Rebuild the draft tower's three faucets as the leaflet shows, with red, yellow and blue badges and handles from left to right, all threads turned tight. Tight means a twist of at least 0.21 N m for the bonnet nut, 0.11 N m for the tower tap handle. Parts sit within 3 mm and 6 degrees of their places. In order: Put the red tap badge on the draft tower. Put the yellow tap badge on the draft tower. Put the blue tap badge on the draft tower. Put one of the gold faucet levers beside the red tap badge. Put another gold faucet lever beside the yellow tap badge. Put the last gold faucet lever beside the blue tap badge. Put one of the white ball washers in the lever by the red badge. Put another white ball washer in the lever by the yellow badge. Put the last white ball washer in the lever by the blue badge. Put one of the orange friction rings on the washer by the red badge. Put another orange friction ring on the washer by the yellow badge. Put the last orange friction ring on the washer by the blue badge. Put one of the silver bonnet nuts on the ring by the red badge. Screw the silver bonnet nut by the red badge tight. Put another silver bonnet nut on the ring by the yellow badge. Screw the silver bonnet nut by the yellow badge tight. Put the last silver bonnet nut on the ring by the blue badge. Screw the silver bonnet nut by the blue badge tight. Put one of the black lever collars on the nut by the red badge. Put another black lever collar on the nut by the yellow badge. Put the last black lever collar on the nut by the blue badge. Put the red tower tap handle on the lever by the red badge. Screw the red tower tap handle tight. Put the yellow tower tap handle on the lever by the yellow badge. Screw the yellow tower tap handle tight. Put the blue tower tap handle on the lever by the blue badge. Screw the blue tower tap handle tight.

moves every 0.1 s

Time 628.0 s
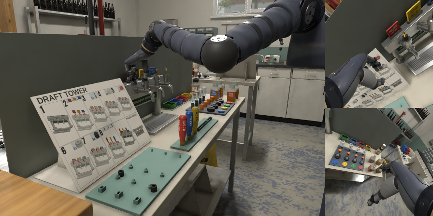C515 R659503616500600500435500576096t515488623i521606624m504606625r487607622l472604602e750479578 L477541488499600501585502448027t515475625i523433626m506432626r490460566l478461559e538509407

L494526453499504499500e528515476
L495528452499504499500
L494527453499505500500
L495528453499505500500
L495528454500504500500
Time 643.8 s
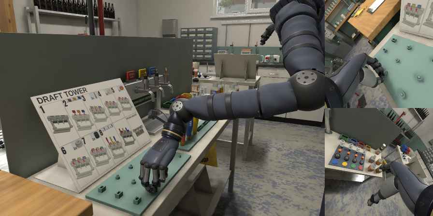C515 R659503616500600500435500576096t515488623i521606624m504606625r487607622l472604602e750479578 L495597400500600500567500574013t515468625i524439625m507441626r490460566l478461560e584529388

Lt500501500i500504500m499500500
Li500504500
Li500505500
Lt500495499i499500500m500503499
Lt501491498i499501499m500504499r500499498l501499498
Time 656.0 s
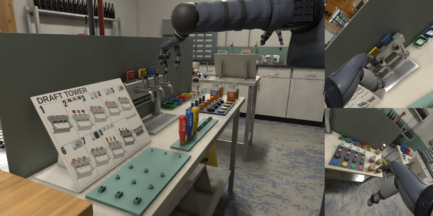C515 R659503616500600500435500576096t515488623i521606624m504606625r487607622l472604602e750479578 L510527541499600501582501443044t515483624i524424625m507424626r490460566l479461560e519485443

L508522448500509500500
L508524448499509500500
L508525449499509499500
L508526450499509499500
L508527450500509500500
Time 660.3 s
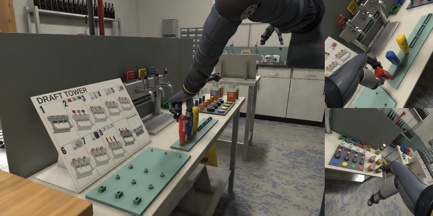C515 R659503616500600500435500576096t515488623i521606624m504606625r487607622l472604602e750479578 L521575478500600500557500418024t515473624i524433625m506434625r490460561l479460555e542478394

Lr500500497l500500498
L500497500
L500493500r500499498l500499498
L500491500
L501490500
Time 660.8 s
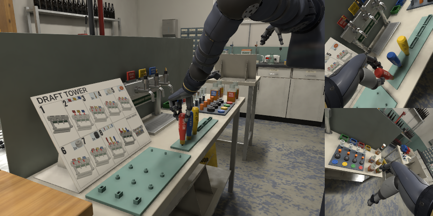C515 R659503616500600500435500576096t515488623i521606624m504606625r487607622l472604602e750479578 L520572478500600500557500418024t515473624i524434625m506434625r490459558l479459552e543477393

L500489500r499499498l500499499
L499487501
L497483504500498500500
L494475509500494500500r500498499l500500499
L489467515500490500500
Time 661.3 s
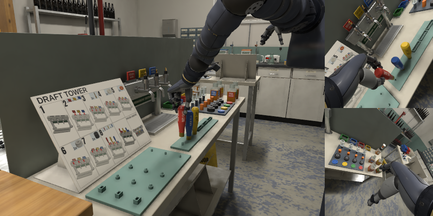C515 R659503616500600500435500576096t515488623i521606624m504606625r487607622l472604602e750479578 L519564480500600500560500420024t515473624i524434625m506434625r490458556l478458551e545475391

L484460521500485500500
L481456525500480500500
L481455527500477500500
L480456527500475500500
L478458528500474500500
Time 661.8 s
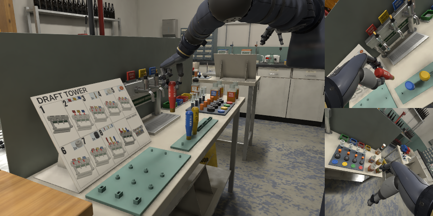C515 R659503616500600500435500576096t515488623i521606624m504606625r487607622l472604602e750479578 L511544491501600500583500443024t515473624i524434625m505434625r490457555l478458551e537479399

L478458529500473500500e469507544
L478458530499472500500e469502551
L477459531499473501500e472498556
L476461531499473501500e476495558
L476462532500474501500e481493560
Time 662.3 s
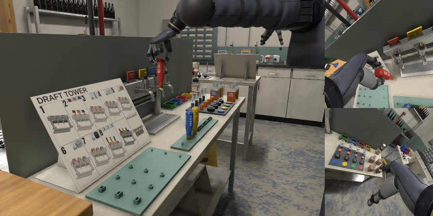C515 R659503616500600500435500576096t515488623i521606624m504606625r487607622l472604602e750479578 L499521507501600501599499490024t515473624i524434625m505434625r490457555l478458551e523480426

L475463534500476501500e486492562
Re500500500 L474468534499480500500e491489559
L475475534499484500500e496489555
L478484529500488501500e500490542
L483494522500493501500
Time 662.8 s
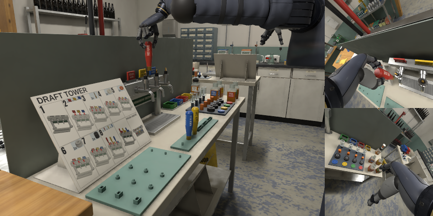C515 R659503616500600500435500576096t515488623i521606624m504606625r487607622l472604602e750479578 L485504526501600500596499529024t515473624i524434625m505434625r490457555l478458551e519475455

L489500512
L495501505
hold
L500500499
hold
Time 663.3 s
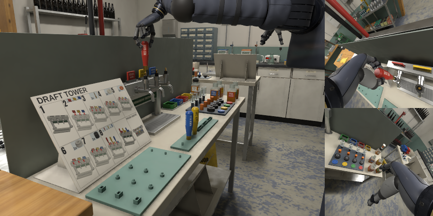C515 R659503616500600500435500576096t515488623i521606624m504606625r487607622l472604602e749480578 L482504529500600500595500531024t515473624i524434625m505434625r490457555l478458551e519474459

L501501500500500501500
L501505499
L500507498
L500506499
L500505500
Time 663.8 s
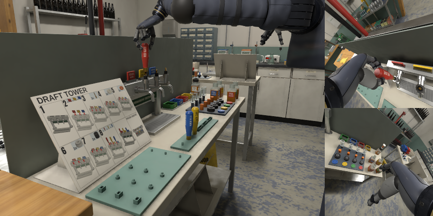C515 R659503616500600500435500576096t515488623i521606624m504606625r487607622l472604602e749480578 L482506529499600500595500531024t515473624i524434625m505434625r490457555l478458551e519476458

L500506500
L500506500
L500505500
L500504499
hold
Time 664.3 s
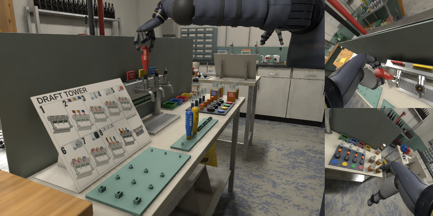C515 R659503616500600500435500576096t515488623i521606624m504606625r487607622l472604602e749480578 L482509529499600500595501531024t515473624i524434625m505434625r490457555l478458551e519477458

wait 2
L500501500
hold
L500501500500502500500
L500501500500514500500
L500501500500529500500
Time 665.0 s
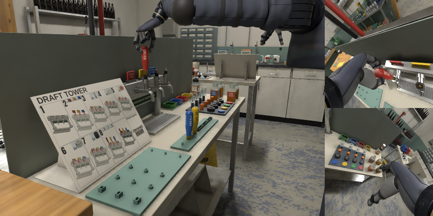C515 R659503616500600500435500576096t515488623i521606624m504606625r487607622l472604602e749480578 L482509529499600500598501518024t515473624i524433625m505434625r490457555l478458551e519477456

L500502499500544500500i498510497m501508497
L500502499500553500500e502503456
L500502500500556500500
L500502500501556499500
L500502500501553499500
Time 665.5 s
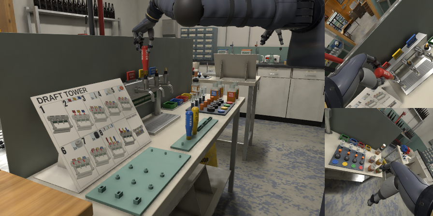C515 R659503616500600500435500576096t515488623i521606624m504606625r487607622l472604602e750479578 L482509528500600500578500437024t516473624i524433625m506434625r490457555l478458551e520479437

L500501500501550500500
L500501500501549500500
L500501500501549500500e497502513
L500502500500549500500
L500502500500551500500
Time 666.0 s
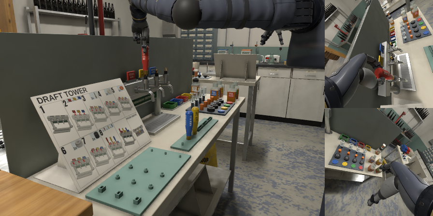C515 R659503616500600500435500576096t515488623i521606624m504606625r487607622l472604602e750479578 L481509529500600500490500400024t516473624i524433625m506434625r490457555l478458551e519481440

L500501500500553500500
R499500500 L499501500500548500500
L499502500500538499500t500488497i498508498m500506498
L500502499500523499500t500496499i499503499m500502499
L501501500t500501500i500499500m500499500
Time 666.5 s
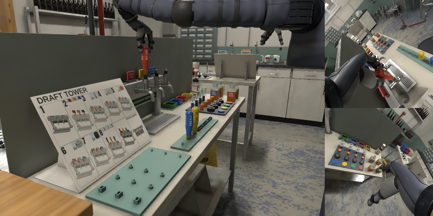C515 R659503616500600500435500576096t515488623i521606624m504606625r487607622l472604602e750479578 L481510529501600501432501426025t516474624i524433625m506434625r490457555l478458551e520478464

L500501499499497500500t500502500i500498500m500498500
R500499499 L500501499499487500500t500502500i500497500m500497500
L500501499500471500500t500503500i500496500m500496500e496506457
L500499499500457501500t500504500i500496500m500495500r500502504l500501504
L501499498500450500500l500501503
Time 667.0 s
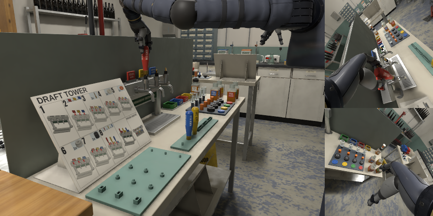C515 R659503616500600500435500576096t515488623i521606624m504606625r487607622l472604602e750479578 L481510529500600499473499404036t516479624i524428625m506428625r490458558l478459553e519480450

L502499499501449500500r500502507l501502505
L501499500501450500500r500501504l500500503
R500501501 L501499501501451500500r500500504l500499503
L501499501501451500500r500500502l500500502
L501499501501451500500r500500502
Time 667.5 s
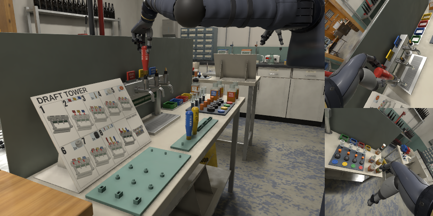C515 R659503616500600500435500576096t515488623i521606624m504606625r487607622l472604602e750479578 L482510528500600500560500420038t516480624i524427625m506426625r490459564l478460558e521480434

L501499500500450500500r500500502
L501499501500448500500t499496500i500504500m500505500l501501502
L500499502500444500500
L500499502499444500500t500496500i500504500m500505500
L500500501499448500500t500496500i500504500m500505500
